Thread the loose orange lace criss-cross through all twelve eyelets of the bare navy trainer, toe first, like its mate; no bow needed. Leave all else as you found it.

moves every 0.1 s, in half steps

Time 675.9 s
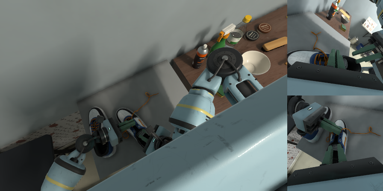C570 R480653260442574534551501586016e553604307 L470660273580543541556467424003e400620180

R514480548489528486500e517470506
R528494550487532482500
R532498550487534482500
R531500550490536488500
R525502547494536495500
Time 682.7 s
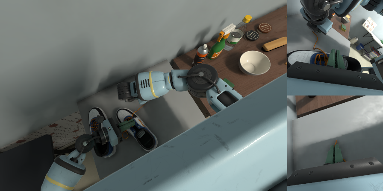C570 R495680315553582523539500408003e540613300 L470660273580543541556467424003e400620180

R526454516495476504500e545454530
R520462517496468503500e537448524
R519466516497464501500e537454519
R519468516497464501500
R517472515497462501500
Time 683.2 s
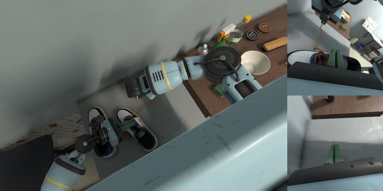C570 R501669320542584535564499423003e551601307 L470660273580543541557467424003e400620180

R514474516497462501500
R512476515496462503500
R513478514496462503500
R511478513497462501500
R510480512497462501500
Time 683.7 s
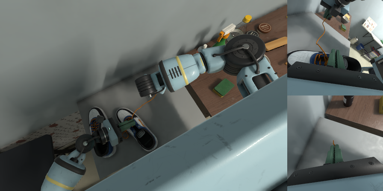C570 R504663324526585545587499451003e564595310 L470660273580543541556467424003e400620180

R508480511497462501500
R508482511499462502500
R508482511499462502500
R508484511499462502500
R508482511502462501500
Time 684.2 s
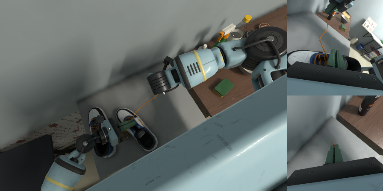C570 R506658327508586550599500485003e576591311 L470660273580543541556467424003e400620180

R506482510502462501500
R505484507500462500500
R504484509502462501500
R504484509502462501500
R505486507502462501500
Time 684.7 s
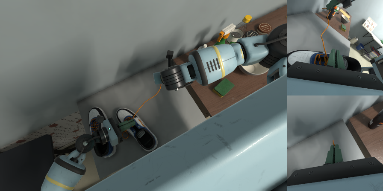C570 R508654329491586551599500517003e589590311 L470660273580543541556467424003e400620180

R504486506502462501500 L500500500501498503500
R504488505502462501500 L500498504507490508500
R504488505502462501500 L500494509514480516500
R505490503500462500500 L501490512517474520500
R504490502500464500500e537494490 L503488515517474520500
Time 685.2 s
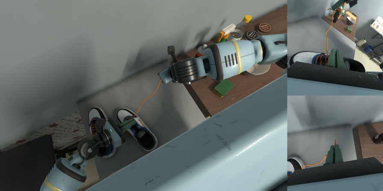C570 R509650330472585545585500553003e601590308 L470659275570547554568479430003e398614178

R502494501502472501500 L504488513514480516500
R502498501502480501500 L509490509511486510500
R502500501502484501500 L508494506507490508500
R502496501502484501500 L505492507505490507500
R503496499499480502500 L503490511505486507500
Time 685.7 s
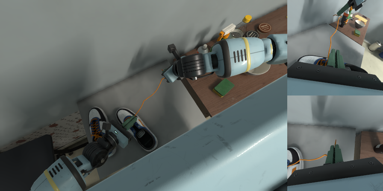C570 R509649330463584539572500569003e606590307 L471656277557547568579494439003e402586190

R504496500501474503500 L503486520504478509500
R505494498501466503500e518504491 L501480537504468509500e576408571
R508494497501462503500 L503474555502462505500e572438562
R507494495503462504500 L504470567498462504500e566456552
R505496494503462504500 L503466573499464502500e559466544
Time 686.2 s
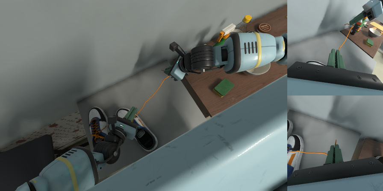C570 R511648330452583528551500586003e614591304 L471650287536547581592500460003e420566206

R506498492501462503500 L500466574497468501500e551480537
R505494494503462504500 L493462580497474501500e538484526
R505498491503462504500 L488462584496480500500e543484526
R503500490502462501500 L486462585494482499500
R504502488501462498500 L483462586493482501500
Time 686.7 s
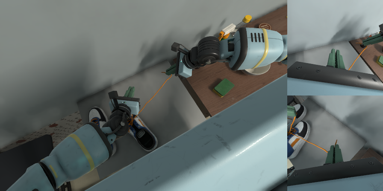C570 R512647328442581511518500598003e618592302 L469641308514549586599500484003e433560215

R506506488501462494500 L483464581493482501500
R506512483502462492500 L487468572496484500500e566488529
R507518481502462492500 L491472556497488501500e545498521
R508522480502462492500 L495480540497492501500e533500515
R509526478502462492500 L498488521e520498508
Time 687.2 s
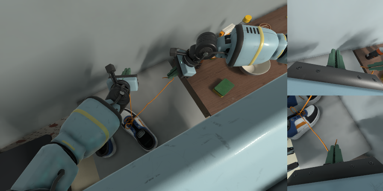C570 R514650323448585490479499598003e615594303 L466631328502553585600500498003e448557222

R511528479503462490500 Le505500503
R512532477501462489500
R509528478500468491500 L501502498
R505514489500482496500
R502504496501494498500
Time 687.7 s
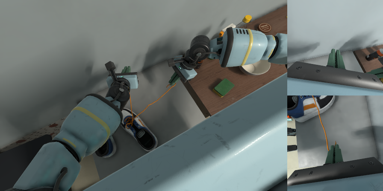C570 R516657318458588478452500588003e611596305 L466630329501553585600500498003e449556222

hold
hold
hold
hold
hold
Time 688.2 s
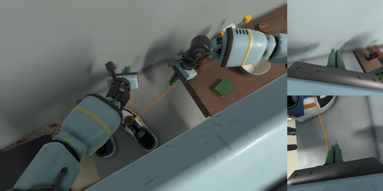C570 R516657318459588477452500588003e611595305 L466630329501553585600500498003e449557222

Le485508499
Le468518497
L497498501e460524495
L497500501501500498500e462526496
L499498502e460530495
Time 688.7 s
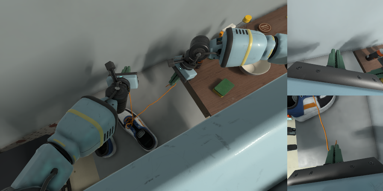C570 R516657318459588477452500588003e611596305 L466631329501553585600500498003e442561221

Le458534494
L498500499e462536496
L498496499502500501500e460542495
Le457550496
Le463552494
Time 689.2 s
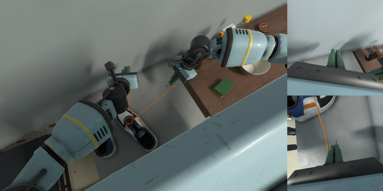C570 R516657318459588477452500588003e611596305 L466630329501553585600500498003e431571220

L499496502e465554493
Le469560495
L497500501e471564494
L497500501e478564495
L497498501e482564495
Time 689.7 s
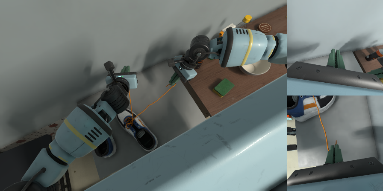C570 R516657318459588478452500588003e611595305 L466630329502553585600500498003e424587219

L498498504e493542501
L498496508
L501492512
L502494510
L502496510
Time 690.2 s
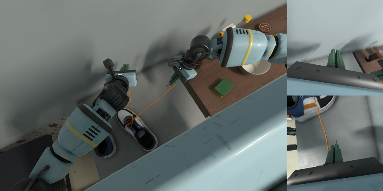C570 R517657318459588477452500588003e611596305 L466629331502553585600500498003e424592219

L502494510
L502494510
L500494509
L500494509
L500494509
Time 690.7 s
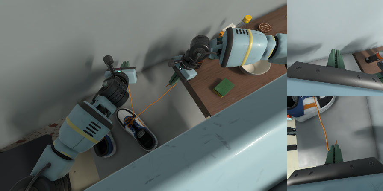C570 R516657318459588477452500588003e611596305 L466628333502553585600500498003e426591221

L500494509
L502496510
L502496510
L500494509
L500494509
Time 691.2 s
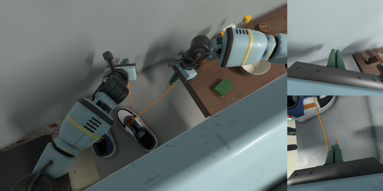C570 R516657318459588477452500588003e611596305 L466626336502553585600500498003e428590222

L500496509
L500496509
L500494509
L500494509
L500494509
